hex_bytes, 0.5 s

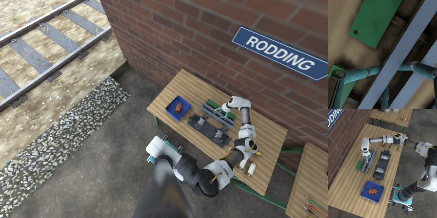R 571 1091 376, 0 100 0, -61 0 -79, 41, tips 0 -11 201, 27 22 200, -27 22 200. Base. Camera 1119, 0 93 36, 100 1 0

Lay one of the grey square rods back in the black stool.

7F593D530800800800DA7800800800800800800800800800800800800
